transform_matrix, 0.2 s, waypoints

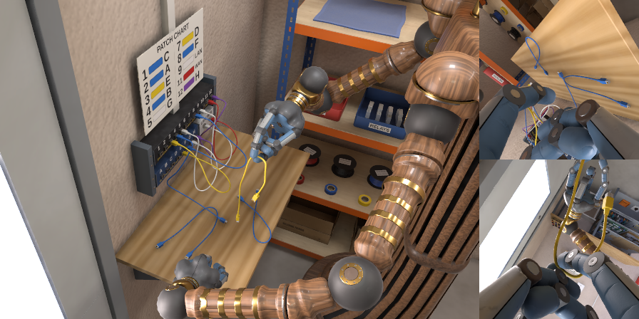R 488 342 472, 31 85 -44, -89 41 18, 0, tips 0 21 147, 9 1 179, 0 -25 104, -11 1 179. L 553 517 156, 3 -82 -57, -1 57 -82, 0, tips 0 -21 146, 20 0 179, 0 24 104, -20 -1 179. Base. Camera 266 1226 1254, 22 -72 -66, -94 -34 5
right matrix: -0.334 -0.892 0.305 0.488 -0.333 0.415 0.847 0.342 -0.882 0.181 -0.436 0.472; gripper: 0.000; thumb: 0.000 0.021 0.147; index: 0.009 0.001 0.179; middle: 0.000 -0.025 0.104; ring: -0.011 0.001 0.179
left matrix: -1.000 -0.011 0.027 0.553 -0.028 0.573 -0.819 0.517 -0.006 -0.820 -0.573 0.156; gripper: 0.000; thumb: 0.000 -0.021 0.146; index: 0.020 0.000 0.179; middle: 0.000 0.024 0.104; ring: -0.020 -0.001 0.179
base: 0.000 0.000 0.000

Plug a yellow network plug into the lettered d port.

right thumb: 0.000 0.026 0.142; index: 0.006 0.000 0.177; middle: 0.000 -0.026 0.111; ring: -0.010 0.002 0.179
left thumb: 0.000 -0.026 0.140; middle: 0.000 0.025 0.111; ring: -0.020 0.000 0.179
